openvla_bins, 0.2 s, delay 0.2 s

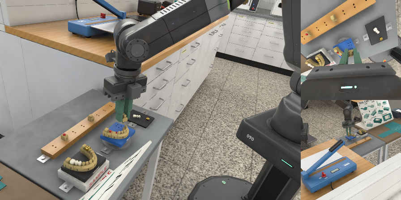R -78 44 616, -14 86 49, 72 -25 64, 15. Camera 429, 14 -86 -49

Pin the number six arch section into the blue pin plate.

128 129 129 128 127 128 0
